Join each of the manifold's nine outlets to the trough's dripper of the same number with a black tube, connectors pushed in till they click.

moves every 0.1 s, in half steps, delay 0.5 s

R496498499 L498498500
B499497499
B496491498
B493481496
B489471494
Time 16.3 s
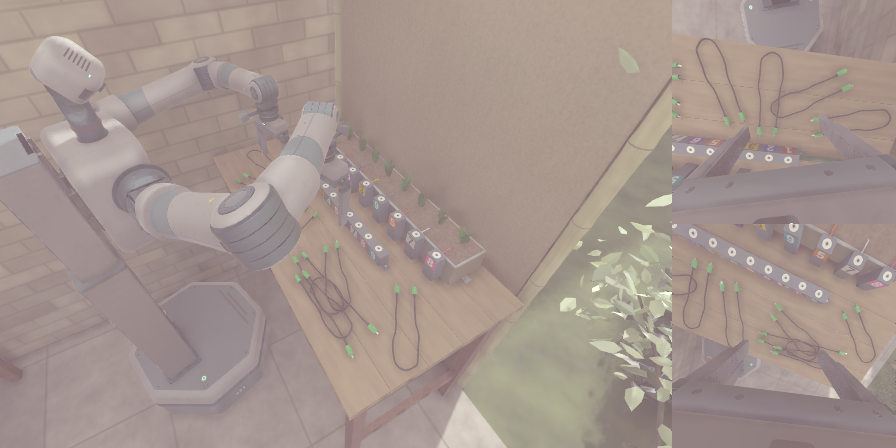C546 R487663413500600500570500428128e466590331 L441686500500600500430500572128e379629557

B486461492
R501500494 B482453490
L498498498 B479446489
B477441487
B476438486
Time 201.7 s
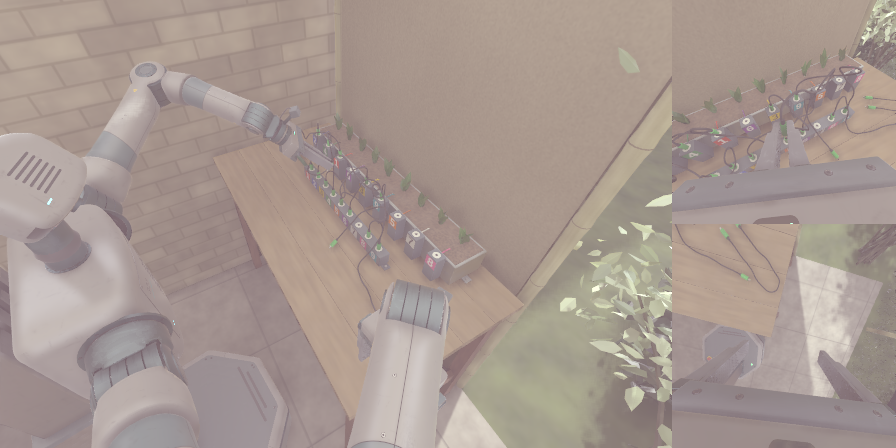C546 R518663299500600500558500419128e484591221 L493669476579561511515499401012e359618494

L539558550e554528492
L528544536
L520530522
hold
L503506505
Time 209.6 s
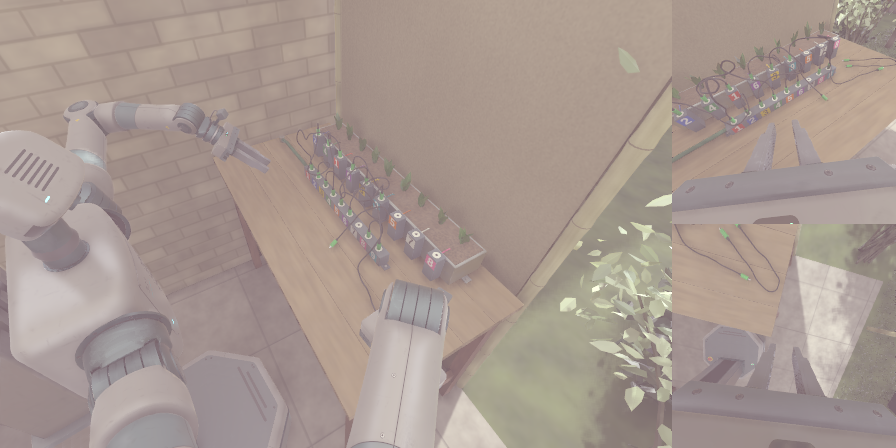C546 R517663298500600500556500417031e484591220 L438673476574567501502500400031e304635486

R492514486507540505500
R492516486509544508500e495546473
R490520488509548508500e495554471
R490522490510550510500e495560471
R489526494510554512500e497562473 L498498498
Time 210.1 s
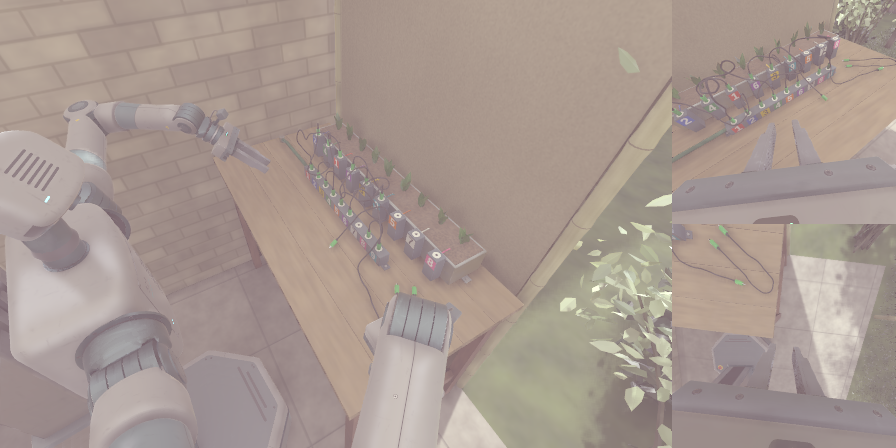C546 R517665296498600504541505409031e483596216 L438673476574567501502500400031e304635486

R488528500510556514500e500564476
R485530505509558516500e506570481
R484532511511560518500e507572485
R483532517510562520500e508576487
R481534523510562524500e514582492
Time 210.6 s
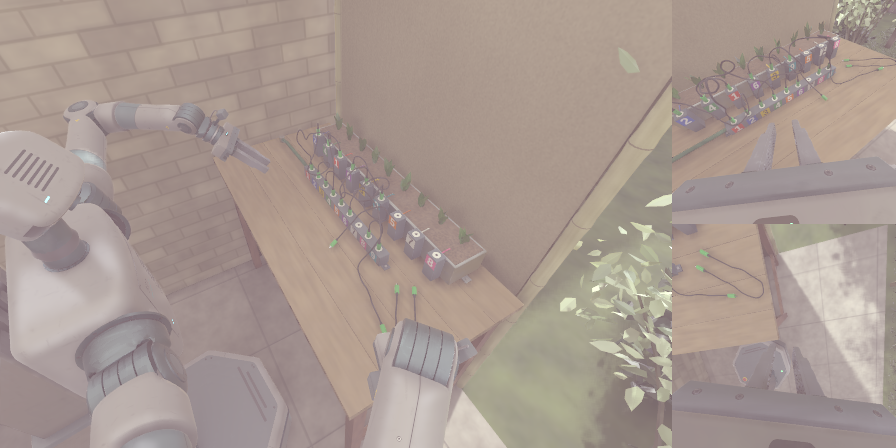C546 R515669294495599512510512401031e481606210 L438673476574567501502500400031e304635486

R480534531507562526500e522588500
R479534539507562528500e528592505
R479532547505560529500
R478528555503560529500
R476526563500558531500e547586531
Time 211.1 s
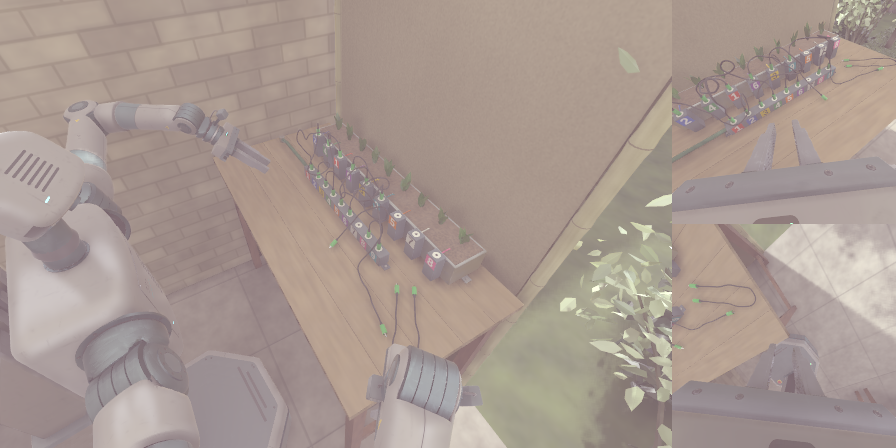C546 R513675297489597521469517407031e482620207 L438673476574567501502500400031e304635486

R473522568498556532500e550584540
R472518574496554532500e552574546
R471514580494552531500e555568553
R468510584492552531500e558560562
R466506585488550530500e562552571
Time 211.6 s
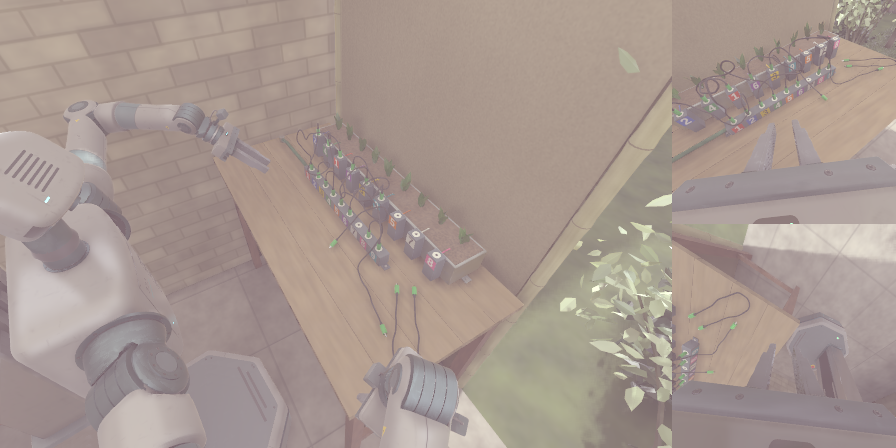C546 R509681306481593530432509428031e488637209 L438673476574567501502500400031e304635486

R466502585486548530500e563544577
R464496585483546527500e566530583
R464492585481544525500e565520587
R462490582478544522500e566508596
R461486578476542518500e562498593
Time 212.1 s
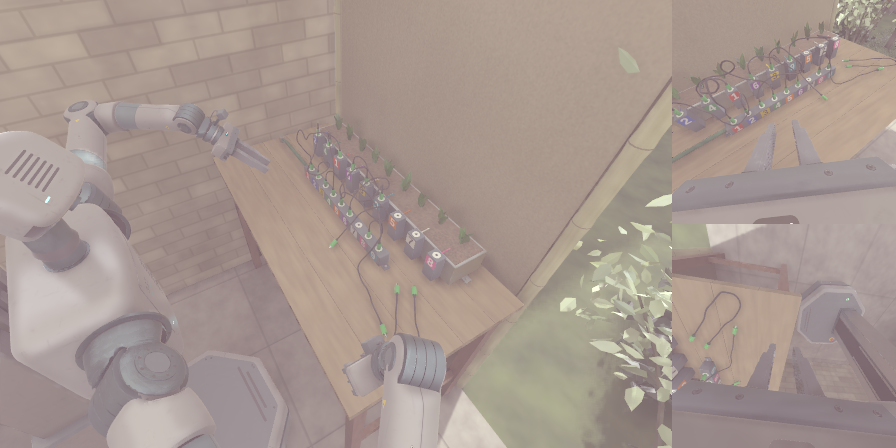C546 R503685321473590534411490456031e498650220 L438673476574567501502500400031e304635486

R460486574475542516500e559488598
R461482568473540511500e556480594
R462482564474540509500e551472597
R465482559473540505500e547464596
R465482555473540501500e542456593
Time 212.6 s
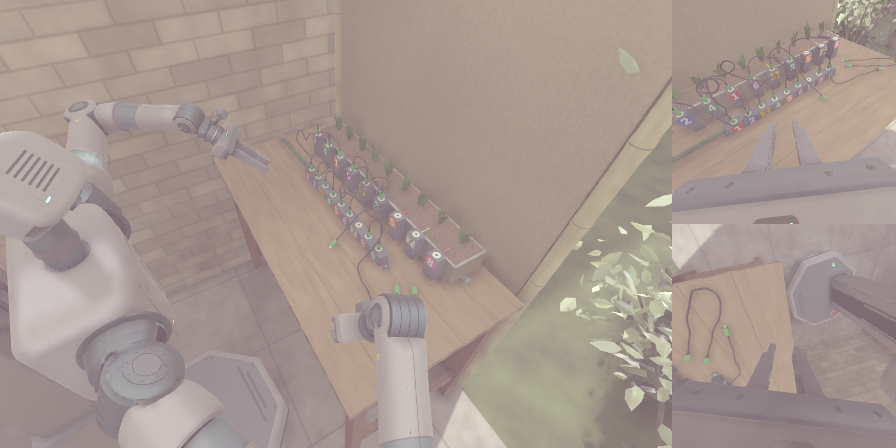C546 R496684337468590531405470487031e511654237 L438673476574567501502500400031e304635486

R468482549474540497500e537452594
R470482541474538495500e533446587 Le502496500
R473482536475538493500e527444584
R476480532477538492500e520436579
R478482529478536490500e517436572
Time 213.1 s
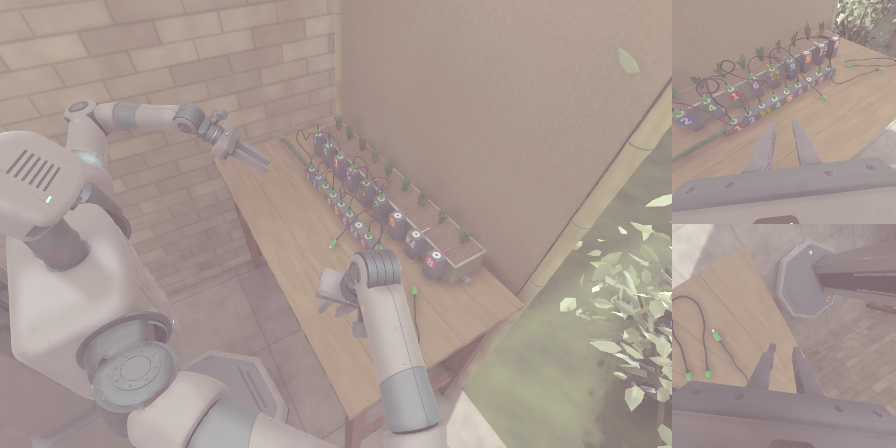C546 R489681350470593522408466518031e520648256 L438673476574567501502500400031e304635486

R481484523480536488500e511436569
R484486519482534487500e508442565
R489486516484532487500e506446556
R490488512486530485500e502448553
R492488511488528486500e499448549
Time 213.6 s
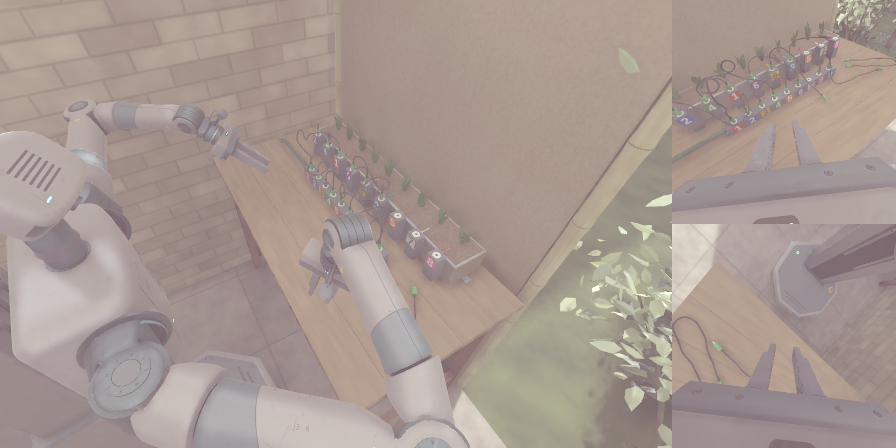C546 R483678357479597513415476546031e525637272 L438673476574567501502500400031e304635486

R494488509488524486500e500454543
R497490506490522488500e497458536
R497490504492518490500e496464532
R498492502494516491500e498472524
R498492502495514493500e496474520
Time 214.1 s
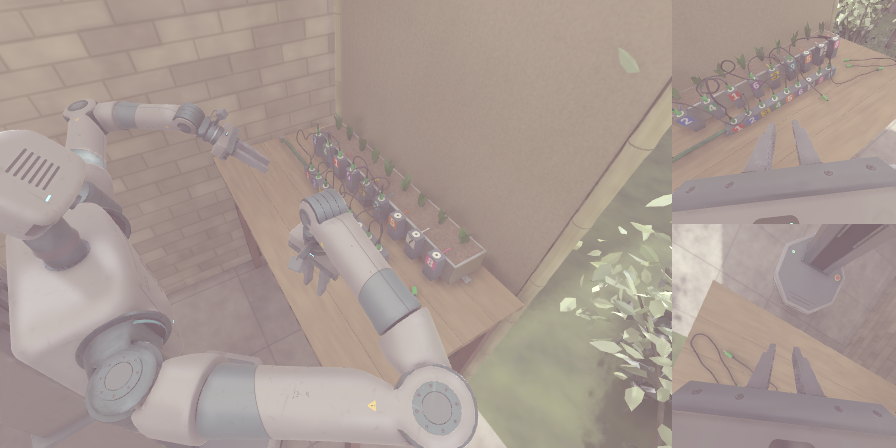C546 R481675361490599505425489566031e526626284 L438673476574567501502500400031e304634486

R498494500497510493500
R498496500
hold
hold
hold
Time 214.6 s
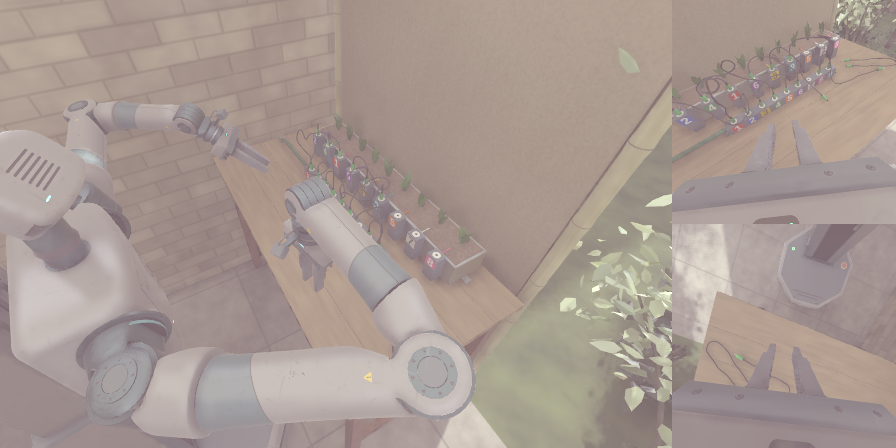C546 R480674362497600500433498574031e525619289 L438673476574567501502500400031e304634486

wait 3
R501498496
hold
hold
R494504511
R488512530
R477526567500500502500
R469540602
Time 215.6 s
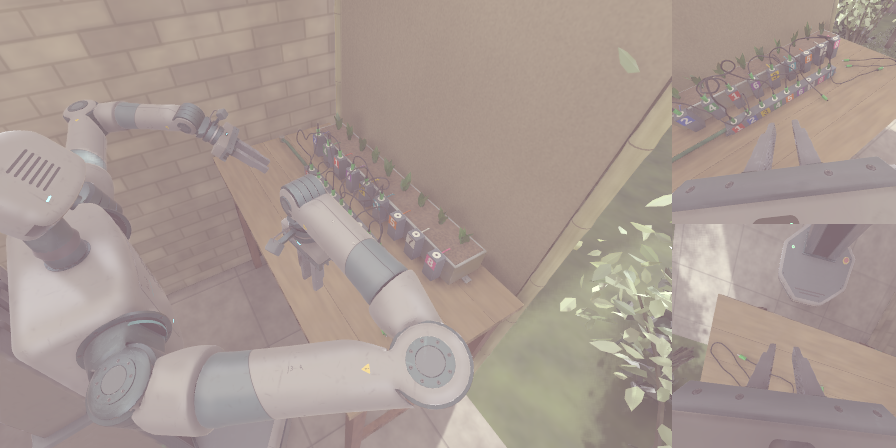C546 R480673362500600500436500577031e524617291 L438673476574567501502500400031e304634486

R465556634497500504500
R467568655497500504500
R473576666497500504500
R485582668499500504500e465552654
R501588667499500504500e459552641
